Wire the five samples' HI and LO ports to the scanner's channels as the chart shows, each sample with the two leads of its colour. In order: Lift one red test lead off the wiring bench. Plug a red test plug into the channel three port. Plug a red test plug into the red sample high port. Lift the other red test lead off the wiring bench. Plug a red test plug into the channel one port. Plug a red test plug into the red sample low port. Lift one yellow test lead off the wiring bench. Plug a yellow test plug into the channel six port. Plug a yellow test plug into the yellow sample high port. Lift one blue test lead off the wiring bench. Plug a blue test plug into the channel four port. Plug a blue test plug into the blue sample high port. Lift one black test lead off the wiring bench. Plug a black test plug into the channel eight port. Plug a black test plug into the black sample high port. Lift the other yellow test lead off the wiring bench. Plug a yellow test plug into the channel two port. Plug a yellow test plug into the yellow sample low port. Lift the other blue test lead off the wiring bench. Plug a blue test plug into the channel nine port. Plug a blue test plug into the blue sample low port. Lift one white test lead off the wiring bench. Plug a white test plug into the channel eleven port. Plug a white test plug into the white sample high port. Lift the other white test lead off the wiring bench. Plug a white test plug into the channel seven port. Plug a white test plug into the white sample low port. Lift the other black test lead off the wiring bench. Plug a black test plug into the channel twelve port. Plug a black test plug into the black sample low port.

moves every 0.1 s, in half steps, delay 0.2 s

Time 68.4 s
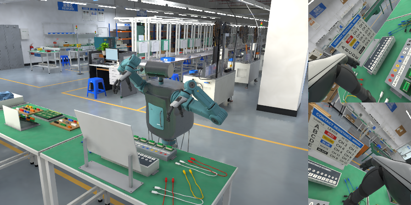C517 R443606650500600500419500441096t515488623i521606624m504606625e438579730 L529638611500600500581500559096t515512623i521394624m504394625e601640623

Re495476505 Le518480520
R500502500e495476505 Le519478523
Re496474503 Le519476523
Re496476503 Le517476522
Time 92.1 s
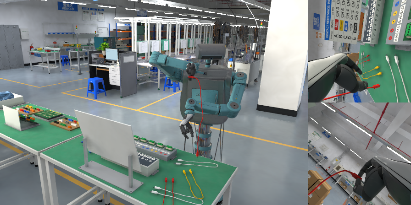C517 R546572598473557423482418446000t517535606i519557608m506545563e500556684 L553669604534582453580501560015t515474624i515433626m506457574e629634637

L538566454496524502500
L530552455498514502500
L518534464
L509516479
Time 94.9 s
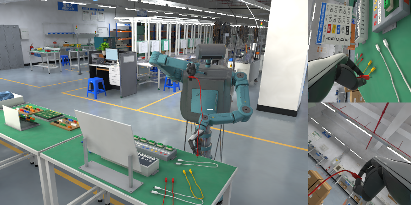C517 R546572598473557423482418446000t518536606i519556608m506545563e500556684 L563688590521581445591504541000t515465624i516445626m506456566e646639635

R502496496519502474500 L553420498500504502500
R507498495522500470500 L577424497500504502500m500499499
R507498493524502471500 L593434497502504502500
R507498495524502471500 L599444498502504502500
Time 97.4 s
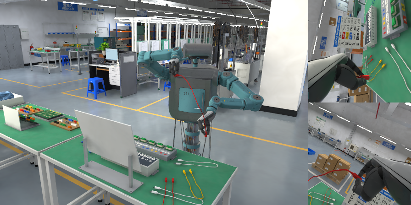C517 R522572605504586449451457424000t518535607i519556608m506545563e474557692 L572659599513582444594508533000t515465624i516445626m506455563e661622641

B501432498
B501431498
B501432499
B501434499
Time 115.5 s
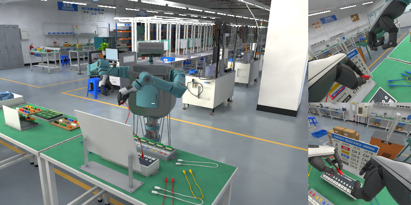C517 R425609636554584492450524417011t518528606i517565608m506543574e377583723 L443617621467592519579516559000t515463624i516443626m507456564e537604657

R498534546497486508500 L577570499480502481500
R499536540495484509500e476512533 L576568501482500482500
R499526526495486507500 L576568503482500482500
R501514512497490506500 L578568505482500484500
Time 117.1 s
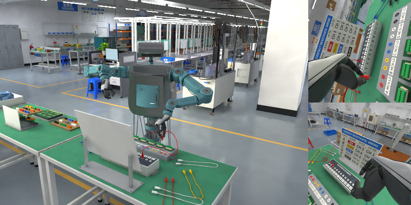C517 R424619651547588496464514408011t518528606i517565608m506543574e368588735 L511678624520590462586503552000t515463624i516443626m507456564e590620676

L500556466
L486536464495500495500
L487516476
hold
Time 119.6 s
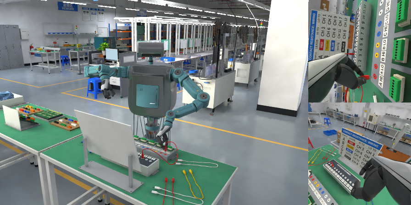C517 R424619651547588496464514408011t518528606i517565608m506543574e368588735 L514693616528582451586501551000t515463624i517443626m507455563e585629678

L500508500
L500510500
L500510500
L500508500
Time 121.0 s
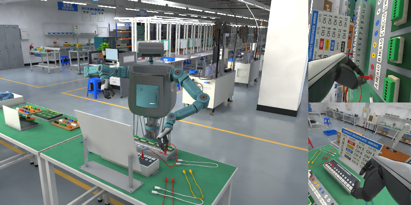C517 R424619651547588495464514408011t518528606i517565608m506543574e368588735 L514697616525583450586505551000t515463624i517443627m507455563e585631679

L503522504
L507524507t507467483i508535481
L509528507
L511534507
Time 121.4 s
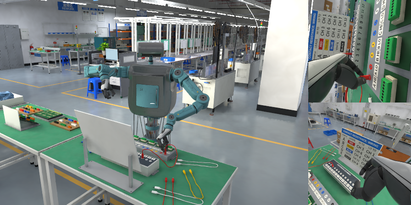C517 R424619651547588495464514408011t518528606i517565608m506543574e368588735 L514698616525583449586505551000t515463624i516443626m507455563e585632680

L511534507
L511532509t505468484i508537479
L509528507
L506516503
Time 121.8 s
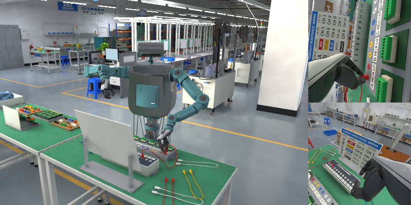C517 R424619651547588495464514408011t518528606i517565608m506543574e368588735 L514700617524582448586507551000t514461623i516442627m507455563e585633681

R502500496 L502504498e497490490
L502502498
hold
hold
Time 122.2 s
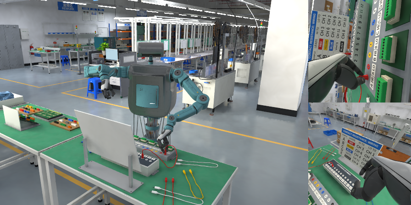C517 R424619651547588496464514408011t518528606i517565608m506543574e368588735 L514700617525583449586506551000t513461623i516441627m507455563e585632680

L500500500500500500500
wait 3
Lt504473487i506532484
Lt501488496i502514495
Lt500501500i500499500
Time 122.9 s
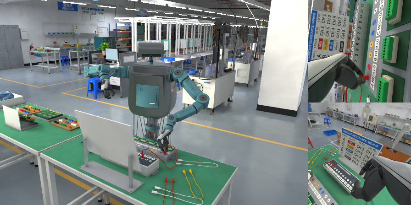C517 R424619651547588495464514408011t518528606i517565608m506543574e368588735 L514700617525583450586506551000t514461623i516442627m507455563e585632680

Lt500501500
Lt500502500i500499500
Lt501502500i500499500
Lt500504500i499496499m500500501
Lt501510500i499491498m500499503
Li500492499m500502507
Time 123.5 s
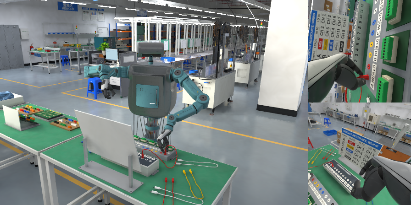C517 R424619651547588496464514408011t518528606i517565608m506543574e368588735 L514700617525583450586505551003t514464624i515439627m507455563e585632679

Lt501506501i500496500m500502508
hold
R500502500502504504500 L500492504i500502500m499499503
R500504502503510508500 L499484508500500498500m499500502
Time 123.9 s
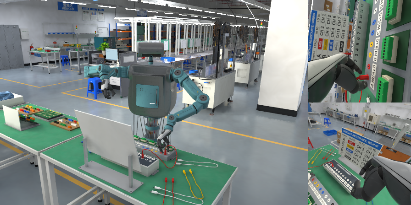C517 R424619651547588496464514408011t518528606i517565608m506543574e368588735 L514700617525583450586505551015t514473624i515431626m507456569e585632679

R498510504505516511500 L497470510m500500502
R494518503507520511500 L494460515m500500502
R489528505506520513500 L497452528
R487536506506520515500 L501452542m500500501
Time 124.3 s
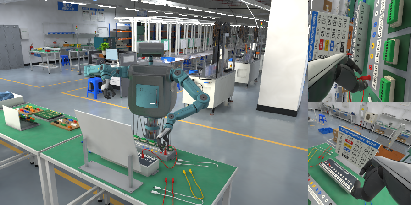C517 R423620651542590494457514411011t518528606i517565608m506543574e369586733 L514696618526583450586505551015t515474625i515432626m506456573e586631679

R485542508506520515500 L497448556
R483548508506520513500 L486442567502502498500
R479554508506520513500 L467440569502504498500
R479556508506522513500 L452440561500504498500
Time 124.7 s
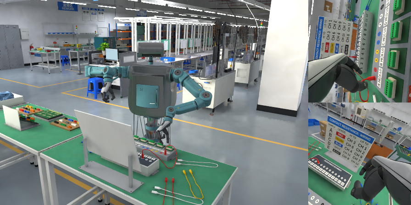C517 R420627652532594493443513419011t518528606i517565608m506543574e370586731 L513686626525583450586505551015t515474625i515432626m506456574e590627680

R479556509508522513500e510508487 L438442549500504498500e454508468
R479556509508520515500 L427442537500504498500
R479552508506520515500 L418446524500504498500
R481550508506520513500 L414448512500504498500
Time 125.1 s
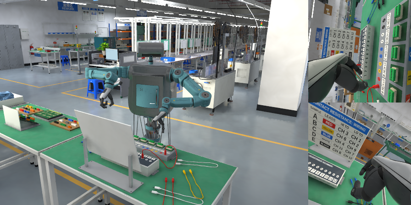C517 R416638654523597493430511429011t518528606i517565608m506543574e372589729 L504673639525583449587504549015t515474625i515432626m506456574e586627677

R481544506506520513500 L413452502500504498500
R485542506506520515500 L412454493500504498500
R489532505506520515500 L412456481500504498500
R492524503506520513500 L412460475500506498500e413476471
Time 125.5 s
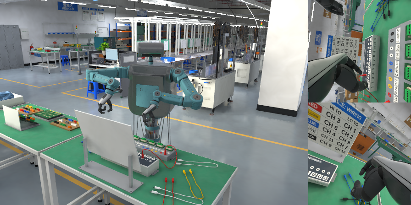C517 R411649655512599496420507441011t518528606i517565608m506543574e374592725 L487662642524582449589502546015t515474625i515432626m506456574e568629669

R496516502505518511500 L426468475500506498500e430476479
R500508500505514509500 L446476477500506498500
R502502500 L471488486
L491496493
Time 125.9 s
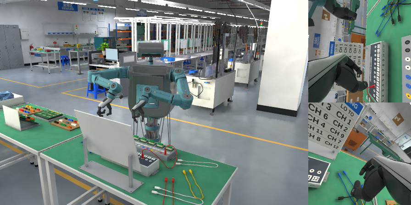C517 R409654656503600499413502452011t518528606i517565608m506543574e379595720 L471655638524582448590501543015t515474625i515432626m506456574e550626663

L498500500
hold
L500500500
hold
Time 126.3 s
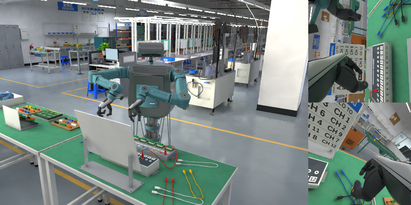C517 R409655656500600500410500456011t518528606i517565608m506543574e380595719 L465652636524582448591500542015t515474625i515432626m506456574e547625662

hold
B500501500
B502505500
B505512500
B508520501
B510528501
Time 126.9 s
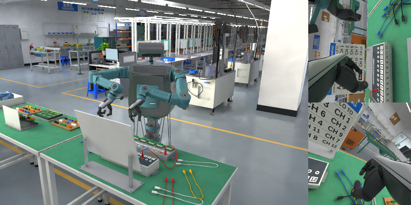C517 R409655656500600500410500456011t518528606i517565608m506543574e381595718 L466652636524582448591500542015t515474625i515432626m506456574e547625662

R502500498 B513535501
B516540501
B518545501
B519551501
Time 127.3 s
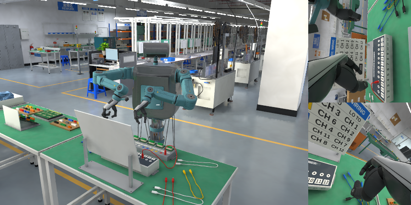C517 R421655646500600500411500455011t518528606i517565608m506543574e390595710 L477652626524582448591500542015t515474625i515432626m506456574e557625654

B521555501
B522559502
B524562502
B525564501
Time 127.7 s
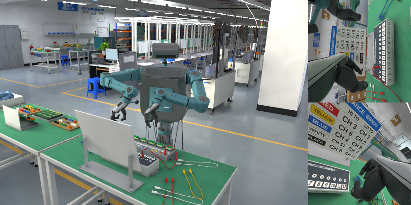C517 R440655630500600500411500455011t518528606i517565608m506543574e408595694 L496652609524582448591500542015t515474625i515432626m506456574e575625639

B525565501
B525566502
B525565502
B524564502
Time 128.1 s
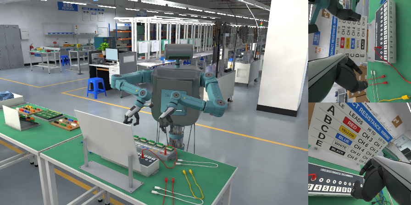C517 R463655609500600500411500455011t518528606i517565608m506543574e431595674 L520652589524582448590500543015t515474625i515432626m506456574e598625619

B523562501
B523559501
B522555501
B520551502
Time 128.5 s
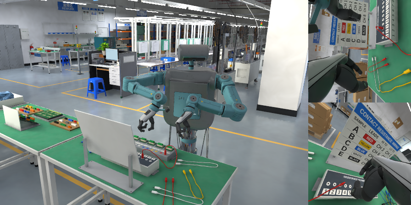C517 R484655591500600500411500454011t518528606i517565608m506543574e454595654 L540652572525582448590500543015t515474625i515432626m506456574e621625600

B517547501
B515541501
B513535501
B511528501
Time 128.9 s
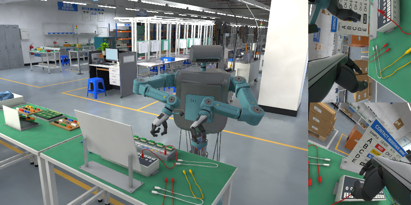C517 R505655573500600500411500454011t518528606i517565608m506543574e473595637 L562652554525582449590500543015t515474625i515432626m506456574e641625584

B508521500
B505514500
B503506500
hold
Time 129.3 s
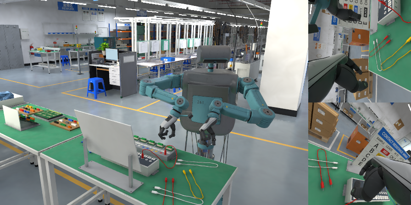C517 R514655565500600500411500454011t518528606i517565608m506543574e484595628 L571652546525582449590500543015t515474625i515432626m506456574e651625575

hold
hold
hold
hold
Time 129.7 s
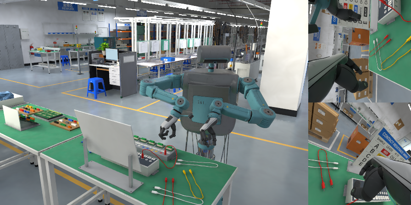C517 R514655565500600500411500454011t518528606i517565608m506543574e485595627 L571652546525582448590500543015t515474625i515432626m506456574e652625574

hold
R497526496 L494486499500502500500
R495554491 L492474499
R493576489 L494478499
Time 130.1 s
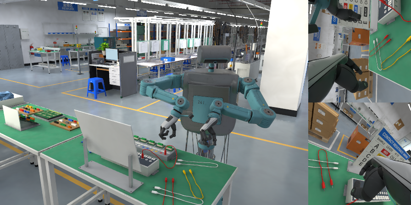C517 R515655565500600500411500454011t518528606i517565608m506543574e485595627 L571652546525582448590500543015t515474625i515432626m506456574e652625574

R492586487500502500500
R492592487e517544492
R494592485e521542491
R494590487e523544491
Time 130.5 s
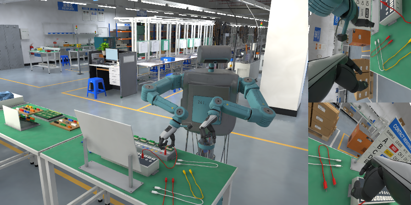C517 R513672562500600501411501454011t518528606i517565608m506543574e487603626 L570649546524582448590500543015t515474625i515432626m506456574e651623573

R493590489
R493590489
R495588491498500502500
R498574496
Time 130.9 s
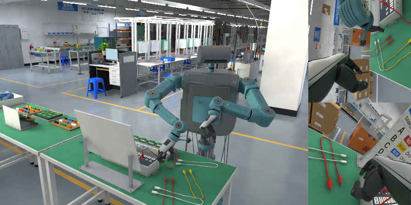C517 R512689560500600501411501454011t518528606i517565608m506543574e492612624 L570649546524582448590500543015t515474625i515432626m506456574e651623573

R498554498
R498528500
hold
hold
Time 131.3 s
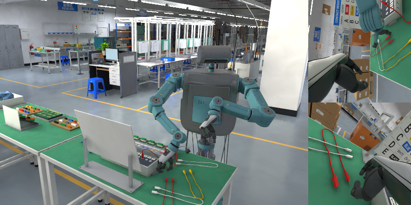C517 R511704559500600501411500454011t518529606i517565608m506543574e497622624 L570649546524582448590500543015t515474625i515432626m506456574e651623573

hold
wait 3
R508522485500502500500e528508487
R513542473
R513542479 L500500498
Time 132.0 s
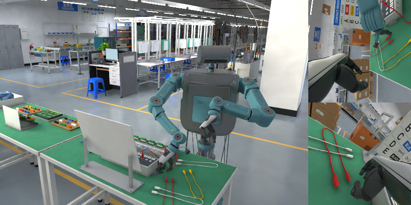C517 R511705559500600500411500454011t518529606i517565608m506543574e497622624 L570649546524582448590500543015t515474625i515432626m506456574e651623573

R505532493
R500522498
R498516500
R500508500
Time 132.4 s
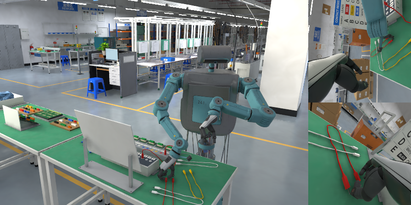C517 R513714555500600501411500455011t518529606i517565608m506543574e506627621 L570649545524582448590500543015t515474625i515432626m506456574e651623573

hold
hold
hold
hold
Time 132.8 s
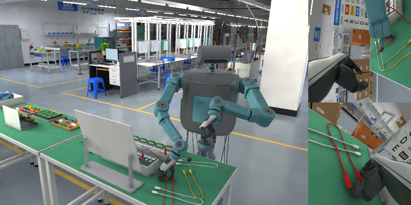C517 R513715555500600500411500455011t518529606i517565608m506543574e507628622 L570648545524582448590500543015t515474625i515432626m506456574e651623573

hold
Rt500504500i501495500
hold
Ri501495500
Rt499502500i500495500
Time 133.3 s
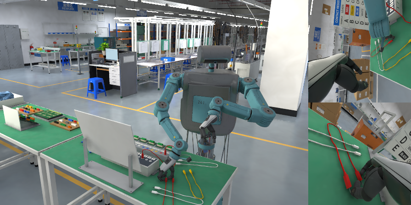C517 R513715555500600500411500455010t518529606i518565608m506543574e507628622 L570648545524582448590500543015t515474625i515432626m506456574e651623573

Rt500501499i500497498
Rt501508496i502491495m500500497
Rt502515492i503486491
Rt501512494i502489494m500500497
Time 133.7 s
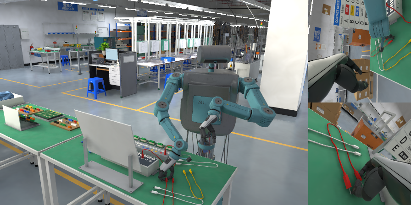C517 R513715555500600500411500455005t517532606i518560608m506543574e507628622 L570648545524582448590500543015t515474625i515432626m506456574e651623573

R500498500t502515493i502488494m500500497
R500492500t502515492i502487494m500500497
R500484500t502516491i503486493m500500497
R500474498t502518490i503485492m500500497
